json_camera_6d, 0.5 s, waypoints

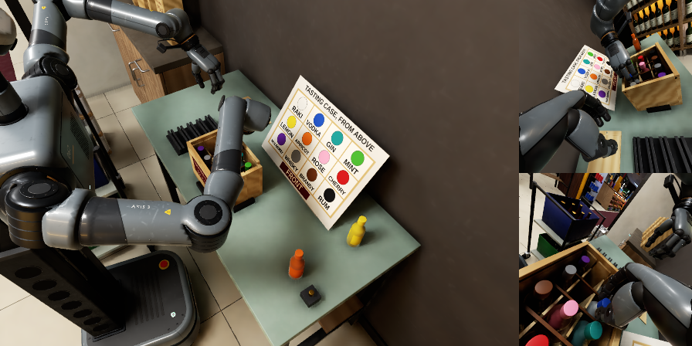R -88 -84 1076, 1 63 78, -63 -60 49, 14, tips 17 30 124, 25 60 124, 6 62 125, -14 43 56. L -176 -296 1143, 1 63 77, -88 -37 31, 34, tips 16 -21 124, 26 -72 124, 6 -72 124, -13 -40 66. Base. Camera 911, -1 -64 -77
{"right": {"position": [-0.088, -0.084, 1.076], "rotation": [-0.775, 0.495, -0.394, -0.632, -0.598, 0.493], "gripper": 0.014, "thumb": [0.017, 0.030, 0.124], "index": [0.025, 0.060, 0.124], "middle": [0.006, 0.062, 0.125], "ring": [-0.014, 0.043, 0.056]}, "left": {"position": [-0.176, -0.296, 1.143], "rotation": [-0.478, 0.682, -0.554, -0.879, -0.365, 0.308], "gripper": 0.034, "thumb": [0.016, -0.021, 0.124], "index": [0.026, -0.072, 0.124], "middle": [0.006, -0.072, 0.124], "ring": [-0.013, -0.040, 0.066]}, "base": [0.000, 0.000, 0.000]}

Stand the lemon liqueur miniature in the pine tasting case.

{"right": {"position": [-0.078, -0.108, 1.035], "rotation": [-0.791, 0.478, -0.382, -0.612, -0.610, 0.503], "gripper": 0.034, "thumb": [0.017, 0.021, 0.124], "index": [0.026, 0.072, 0.125], "middle": [0.006, 0.073, 0.125], "ring": [-0.014, 0.042, 0.061]}, "left": {"position": [-0.176, -0.296, 1.143], "rotation": [-0.478, 0.682, -0.554, -0.879, -0.365, 0.308], "gripper": 0.034, "thumb": [0.017, -0.021, 0.123], "index": [0.026, -0.072, 0.124], "middle": [0.006, -0.073, 0.124], "ring": [-0.013, -0.040, 0.067]}, "base": [0.000, 0.000, 0.000]}
